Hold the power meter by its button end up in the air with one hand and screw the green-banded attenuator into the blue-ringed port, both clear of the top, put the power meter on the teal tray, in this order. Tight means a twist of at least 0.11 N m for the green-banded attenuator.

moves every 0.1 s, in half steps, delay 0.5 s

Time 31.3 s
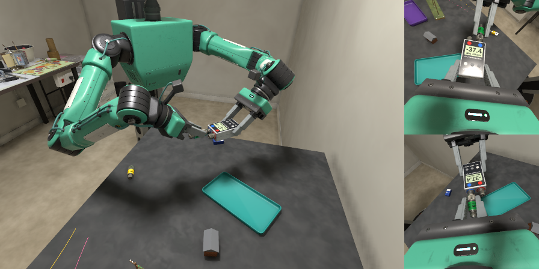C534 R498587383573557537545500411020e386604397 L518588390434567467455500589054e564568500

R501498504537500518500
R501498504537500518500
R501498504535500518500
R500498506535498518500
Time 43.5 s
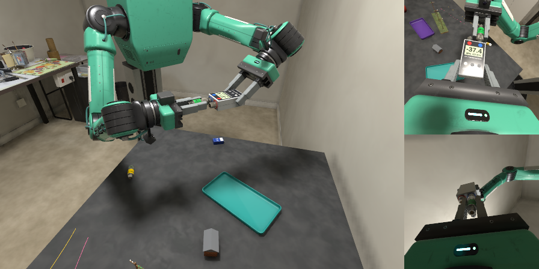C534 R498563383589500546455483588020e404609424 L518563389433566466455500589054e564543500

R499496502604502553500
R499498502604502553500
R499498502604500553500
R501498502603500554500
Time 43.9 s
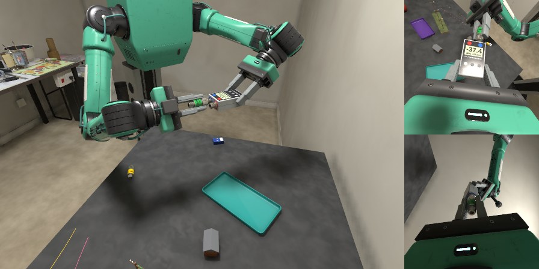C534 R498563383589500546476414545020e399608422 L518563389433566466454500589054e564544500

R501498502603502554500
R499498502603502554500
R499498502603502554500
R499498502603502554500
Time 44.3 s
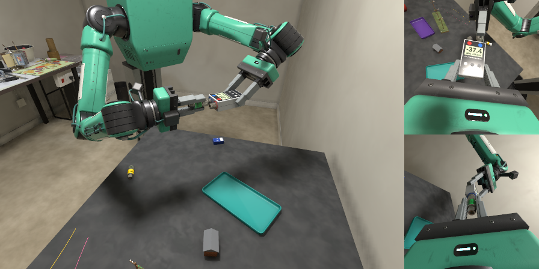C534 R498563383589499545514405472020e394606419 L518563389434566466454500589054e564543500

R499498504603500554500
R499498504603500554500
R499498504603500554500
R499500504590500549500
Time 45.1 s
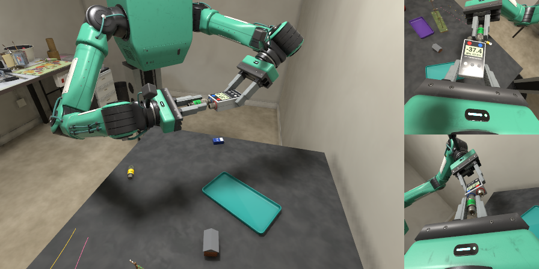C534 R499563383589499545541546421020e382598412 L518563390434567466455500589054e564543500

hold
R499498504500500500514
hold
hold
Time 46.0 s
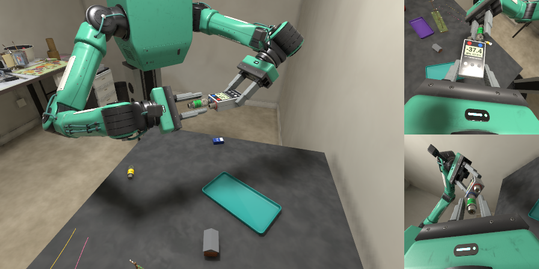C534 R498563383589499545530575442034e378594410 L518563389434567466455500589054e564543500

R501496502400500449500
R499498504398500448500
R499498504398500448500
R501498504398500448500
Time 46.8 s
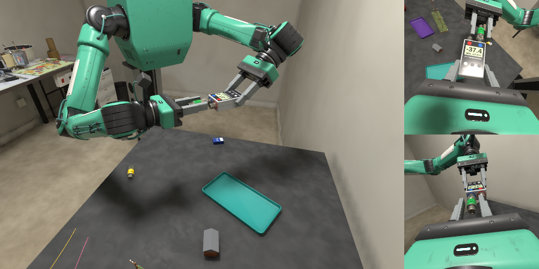C534 R498563383589499545544485412034e386601415 L518563389434567466455500589054e564543500

R499498504398500448500
R499498504398500448500
R499496504398500448500
R501496502398500448500
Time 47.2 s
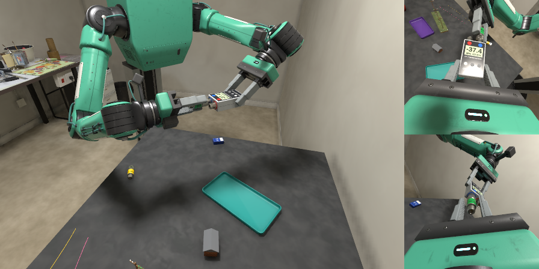C534 R498563382589499545524416451034e392605418 L518563390434567466455500589054e564543500

R501498502398500448500
R501498502400500449500
R499496504400500449500
R499496504398500448500
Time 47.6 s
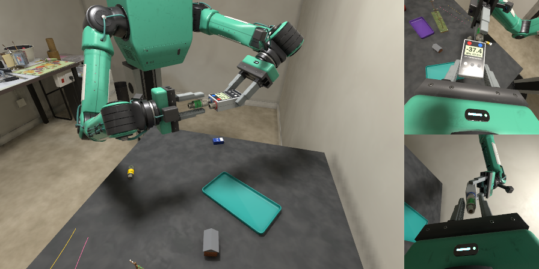C534 R498563383589499545492401513034e397608421 L518563390434567466455500589054e564543500

R499498504398500448500
R501498504398500448500
R501498502398500448500
R501496502398500448500
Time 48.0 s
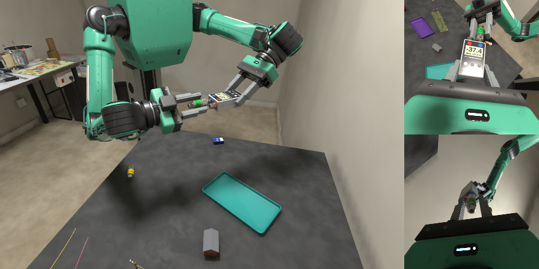C534 R498563382589499545462445574034e402609423 L518563389434567466455500589054e564543500

R501496504398500448500
R499498504398500448500
R499498504400500449500
R499496502400500449500
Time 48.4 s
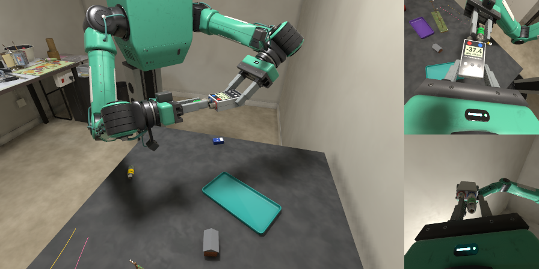C534 R498563383589499546458535583034e406610425 L518563389434567466455500589054e564543500

R501496502411500454466
R501498504447500473500
hold
hold
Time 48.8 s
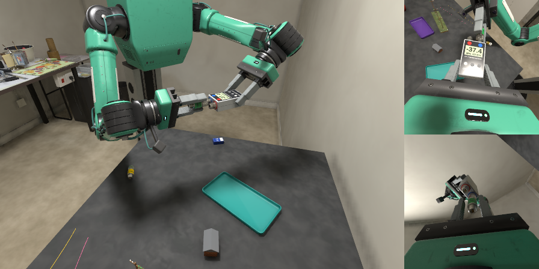C534 R498563383589500546484593532034e409611426 L518563390434567466455500589054e564543500

R499496504513500507500
R499498504551500526500
R499498504586500544500e499496496
R499498504600500551500
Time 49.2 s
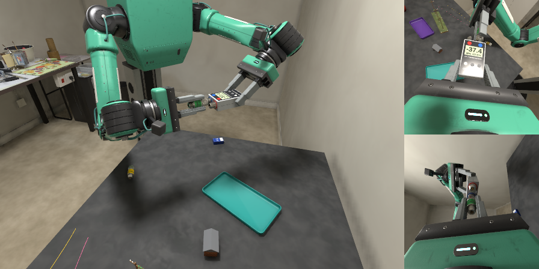C534 R499563382589500545513596476020e410611427 L518563390433567466455500589054e564543500

R499496504603500554500
R499496504603500554500
R499496504604500553500
R499496504604500553500
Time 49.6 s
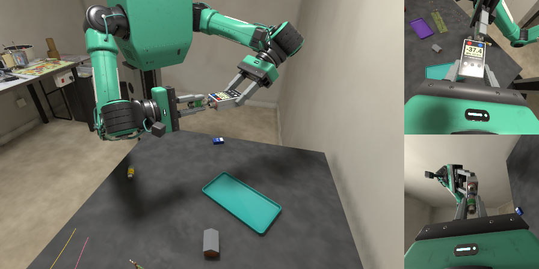C534 R498563383589500545506599489020e410611427 L518563390433566466455500589054e564543500

R499496502604500553500
R499496502604500553500
R499496504604500553500
R499496504604500553500
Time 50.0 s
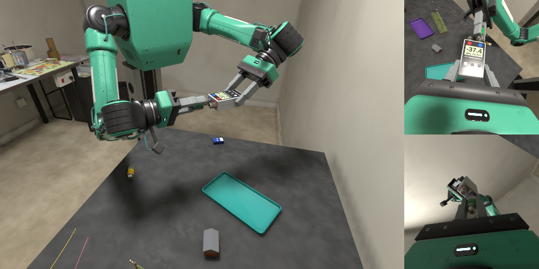C534 R498563383589500545470575559020e408610426 L518563390433566466455500589054e564543500

R499496502604500553500
R499496502604500553500
R499496502604502553500
R499496502603502554500
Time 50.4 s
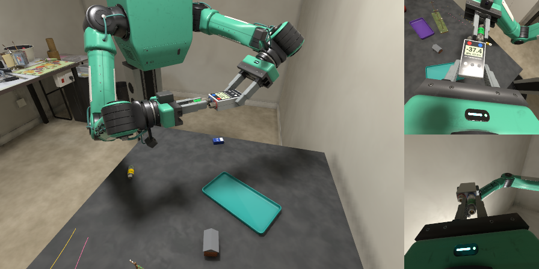C534 R498563383589500546454499589020e404609424 L518563389433566466455500589054e564543500

R499496502604502553500
R499498502604502553500
R499498502604502553500
R499498502605502555500
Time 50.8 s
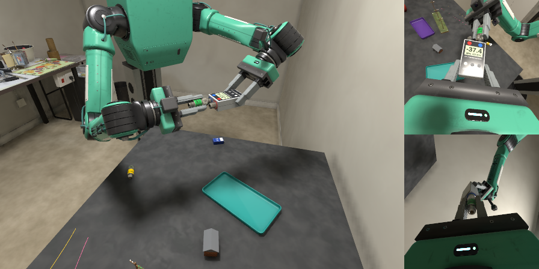C534 R498563383589499546466431564020e400608422 L518563389433566466454500589054e564543500

R499498502605502555500
R499498502603502554500
R499498502604500553500
R498498501603500554500
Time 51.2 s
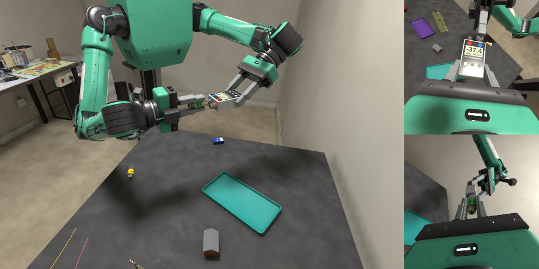C534 R499563383589499546507401486020e395606420 L518563389433566466454500589054e564543500

R497498503602502554500
R499498504602502554500
R499498504603500554500
R499498502603500554500
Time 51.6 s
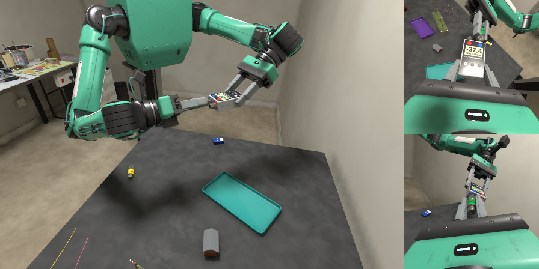C534 R499563383589499545538448424020e389603416 L518563389434567466455500589054e564543500

R499498504591500547500
R497498503552500528500
R497498503518500511500
hold
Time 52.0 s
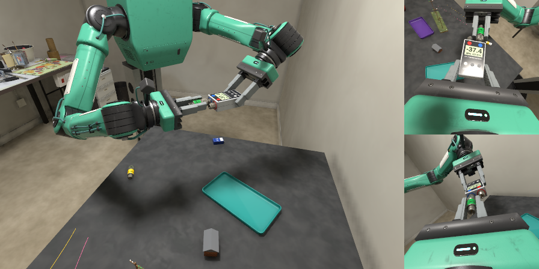C534 R499563383589499545543530415020e382598413 L518563390433567466455500589054e564543500

hold
R499498504498500499514
hold
hold
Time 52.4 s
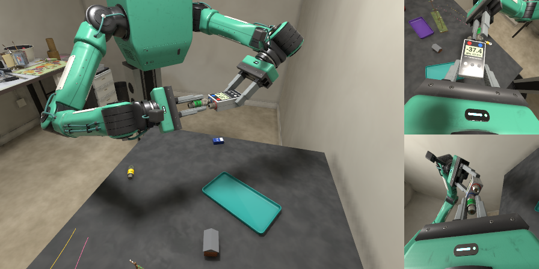C534 R499563382589499545525584452020e378593409 L518563390433567467455500589054e564543500

hold
R499498504487500494500
R499498504449500474500
R501498504413500454500
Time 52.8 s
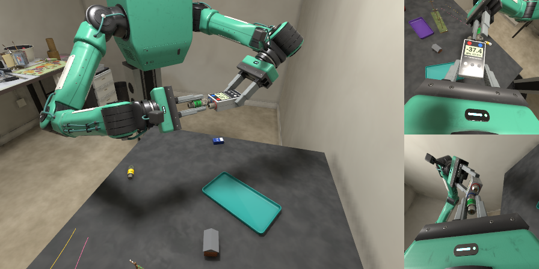C534 R499563382589500545524585453030e377593409 L518563389433567466455500589054e564543500

R501498502398498448500
R501498502396500447500
R501496502396500447500
R501496504396500447500
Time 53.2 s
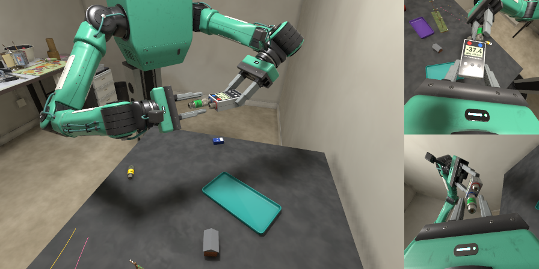C534 R498563383589500545525583450034e377593409 L518563389434567466455500589054e564543500

R499496504397498446500
R499498504397498446500
R501498504396500447500
R501498504394500447500
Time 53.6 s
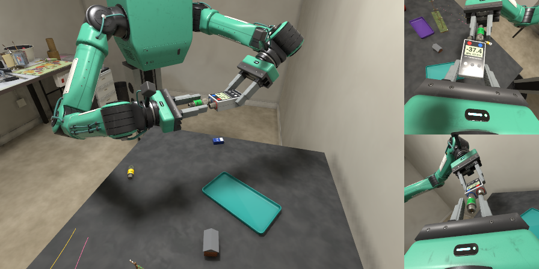C534 R498563382589500545543530415034e383599413 L518563390434567466455500589054e564543500

R501496504395500445500
R501496502397500446500
R501498504396500447500
R499496502396500447500
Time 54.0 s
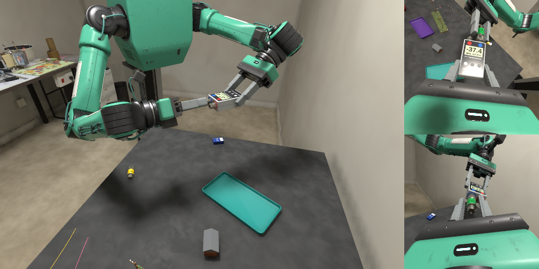C534 R498563382589499545535439429034e390604417 L518563390434567466455500589054e564543500

R499498504396500447500
R499496504396500447500
R501498504396500447500
R501496502394498447500
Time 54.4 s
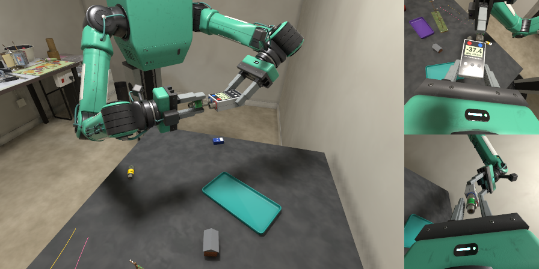C534 R498563383589499545501400495034e396607421 L518563390434567466455500589054e564543500

R501498502394500447500
R499496502396500447500
R499498504396500447500
R501496504396500447500
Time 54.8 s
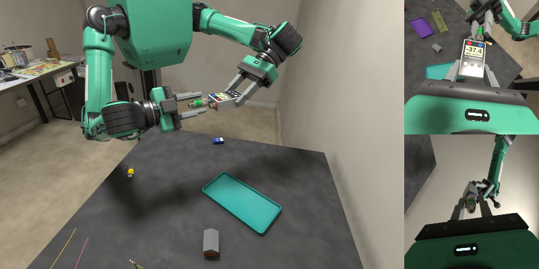C534 R498563383589499545467431564034e400609423 L518563389434567466455500589054e564543500

R501498504397500446500
R499496504397498446500
R499498504396500447500
R499496502394500447500e521502506
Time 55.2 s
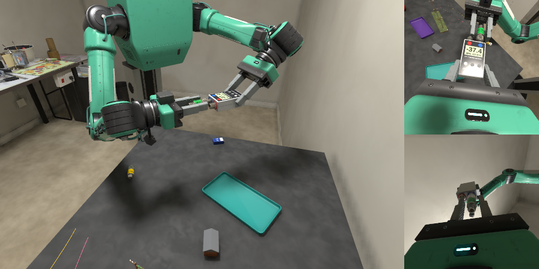C534 R498563382589500545455510589034e404610425 L518563389434567466455500589054e564543500

R501498502394500447500
R501498502409500453466
R499498504448500472500
R499496504
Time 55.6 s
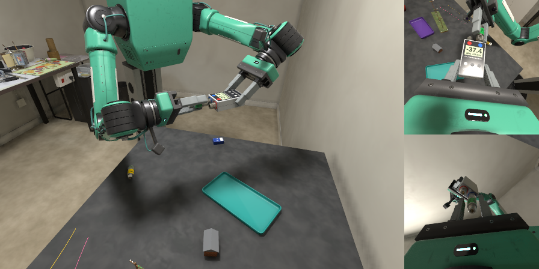C534 R498563383589499546474582551034e408610426 L518563390434567466455500589054e564543500

hold
R499496504513500507500
R499496504551500526500
R499496504586500544500
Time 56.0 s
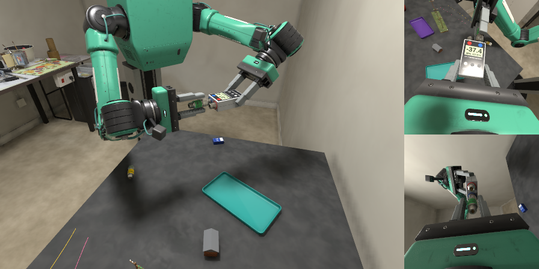C534 R498563382589500545509598481020e411611428 L518563389433567466455500589054e564543500

R499498504602500552500
R499498504604500553500
R499496504604500553500
R499496502604500553500
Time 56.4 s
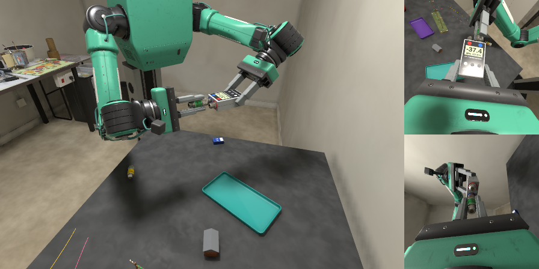C534 R498563383589500545512597477020e411611428 L518563390433566466455500589054e564543500

R499496502604500553500
R499496504604500553500
R499496504604500553500e494494492
R499496504604500553500
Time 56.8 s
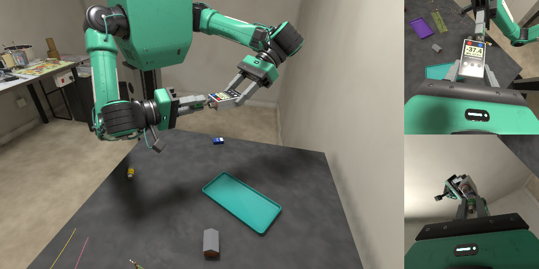C534 R498563383589500545478587544020e408611427 L518563390433566466455500589054e564543500

R501496502604500553500
R499496502604500553500
R499496502603500554500
R499496504603502554500
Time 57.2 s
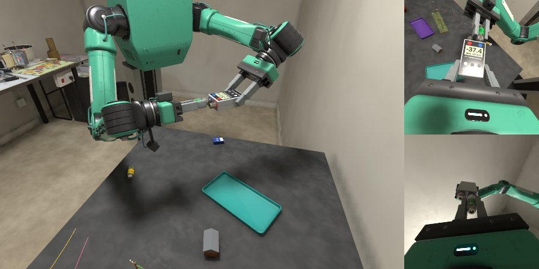C534 R498563383589500546457530585020e405610425 L518563389433566466455500589054e564543500

R499496504604502553500
R499498502604502553500
R499498502604500553500
R499498502603500554500
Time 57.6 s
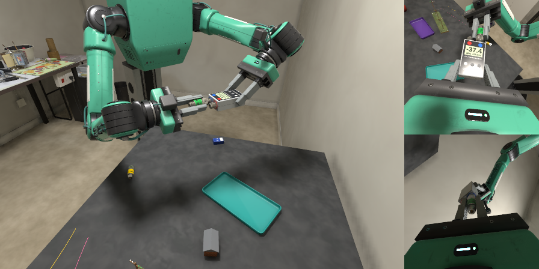C534 R498563383589499546463439570020e401609423 L518563389433566466454500589054e564543500

R499496502603502554500
R499498502603502554500
R499498504603502554500
R499498502603502554500
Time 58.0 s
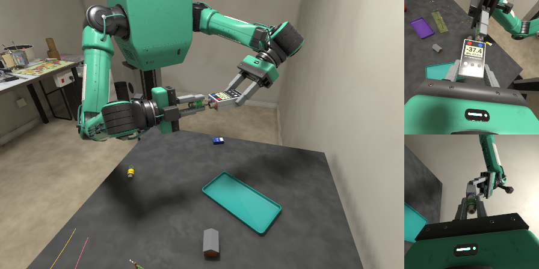C534 R498563383589499546497400504020e397607421 L518563389433566466455500589054e564543500

R499498502603500554500
R499498502603500554500
R499498504603502554500
R499498504603502554500
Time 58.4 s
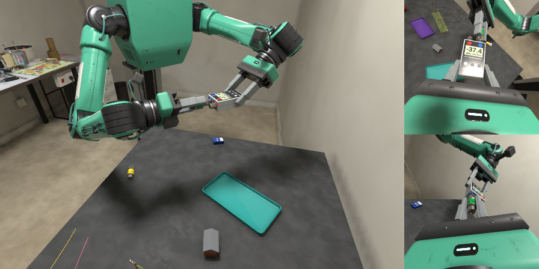C534 R498563383589499545529424442020e391604418 L518563389433566466454500589054e564543500

R497498503603500554500
R497498503591500547500
R499498504552500528500
R499498504
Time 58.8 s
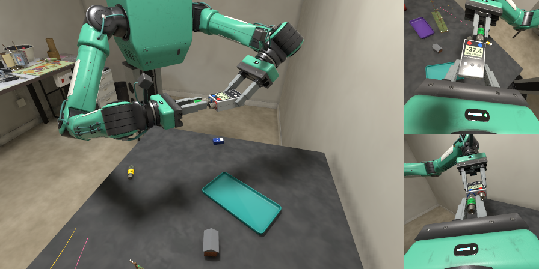C534 R499563382589499545545510411020e385600414 L518563389434567466454500589054e564543500

hold
hold
R499498504500500500514
hold
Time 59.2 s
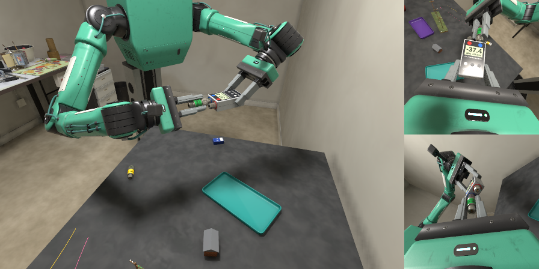C534 R498563383589499545527580447020e379595410 L518563389433567466455500589054e564543500

hold
hold
R499498502485500494500
R499498502447500473500
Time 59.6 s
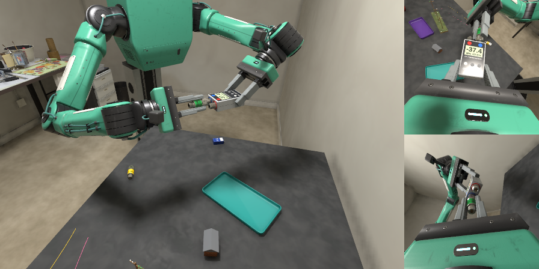C534 R499563383589500545524585453020e378594409 L518563390433567466455500589054e564543500

R501498504414498456500
R501496504400498449500
R501496504397500446500
R501498504395500445500
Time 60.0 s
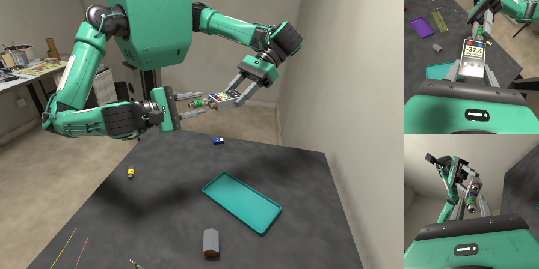C534 R498563383589500545524585452034e378594410 L518563389434567466455500589054e564543500

R501496504394500447500
R499496502396500447500
R499498502397500446500
R501498502397498446500
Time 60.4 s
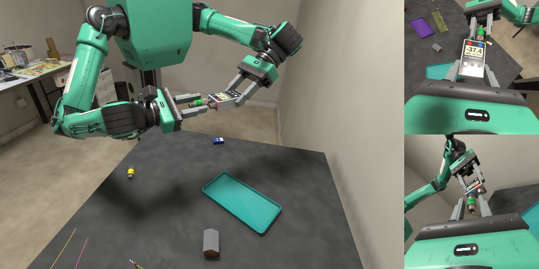C534 R498563382589500545543531415034e383598412 L518563390434567466455500589054e564543500

R501496504396500447500
R501496504396500447500
R499498504394500447500
R499498504394500447500
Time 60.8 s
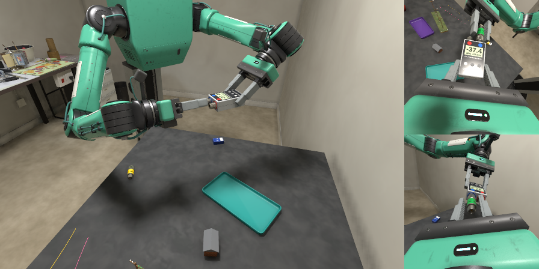C534 R498563382589499545538448424034e389603416 L518563390434567466455500589054e564543500

R501498504396498447500
R501496502396498447500
R501496502397500446500
R499496504397500446500
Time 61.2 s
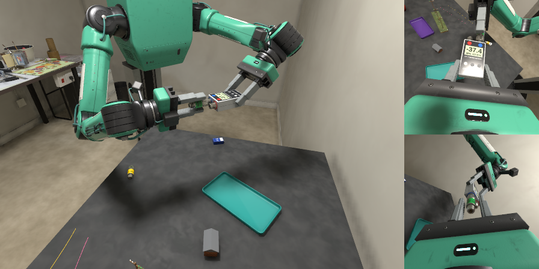C534 R498563383589499545506401485034e395606420 L518563390434567466455500589054e564543500

R499498504396500447500
R501498504394500447500
R501496504394500447500
R501496502396500447500
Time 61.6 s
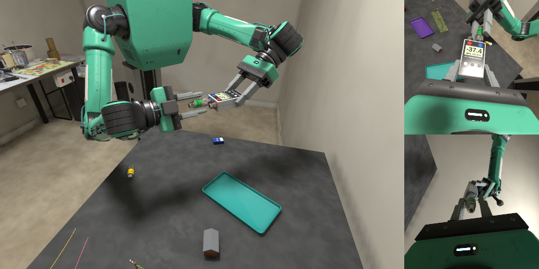C534 R498563382589499546470424557034e400608422 L518563389434567466455500589054e564543500

R499498502396500447500
R499498504397500446500
R499496504395500445500
R501498504394500447500
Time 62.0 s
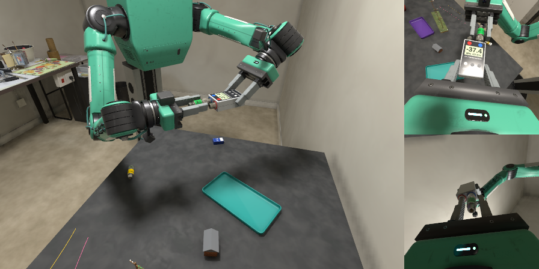C534 R498563383589499546454500589034e404610424 L518563389434567466455500589054e564543500

R499498502396500447500
R499496502396500447500e521500506
R501496504409500453466
R501498504445498473500
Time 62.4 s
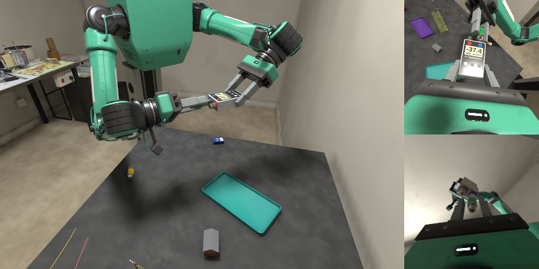C534 R498563383589499545471575559034e407610426 L518563389434567466455500589054e564543500

R499498504482500491500
hold
R499496504513500506500
R499496502551500526500
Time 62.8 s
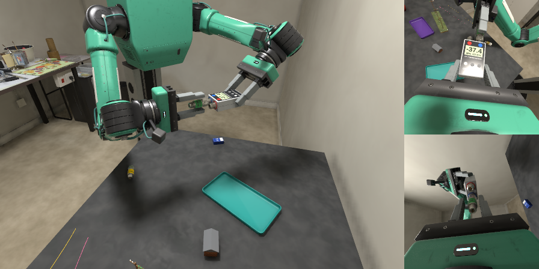C534 R498563382589500545502600497034e410611427 L518563389434567466455500589054e564543500

R499498502586500544500
R499498504602500552500
R499496504604500553500
R499496504603500554500
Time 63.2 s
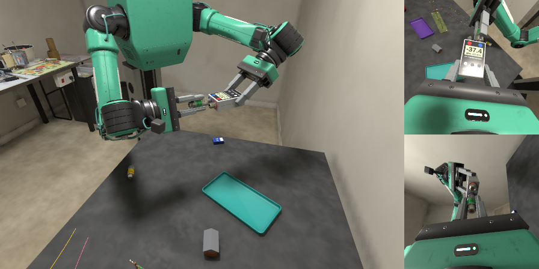C534 R498563383589500545513596474020e411611428 L518563390433566466455500589054e564543500

R499496502603500554500
R499496502604500553500
R499496504604500553500
R499496504604502553500
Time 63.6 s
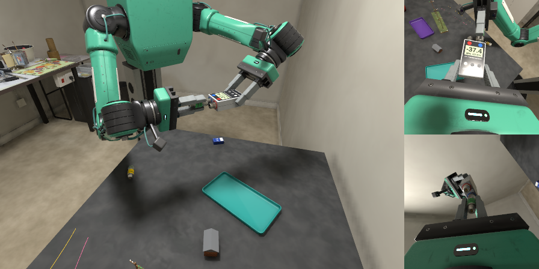C534 R498563383589500545487596526020e409611427 L518563389433566466455500589054e564543500

R499496504604502553500
R499496502604500553500e492496492
R499496502604500553500
R499496502604500553500
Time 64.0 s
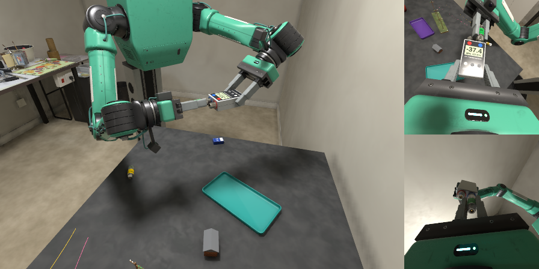C534 R498563383589500546456531585020e406610425 L518563389433566466455500589054e564543500

R499496502604500553500
R499498504604502553500
R499498504603502554500
R499498502603500554500
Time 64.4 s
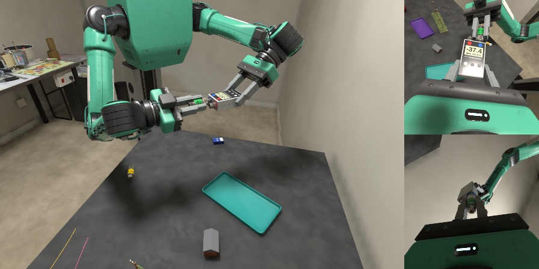C534 R498563383589499546461448576020e403609424 L518563389433566466455500589054e564543500

R499496502604500553500
R499498502604502553500
R499498504603502554500
R497498503603500554500
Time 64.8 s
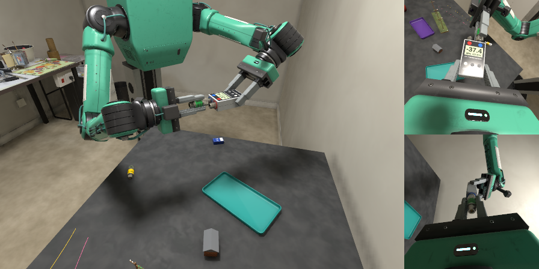C534 R498563383589499545492401514020e398608422 L518563389433566466455500589054e564543500

R499498502603500554500
R499498502603500554500
R499498504603502554500
R497498503603502554500
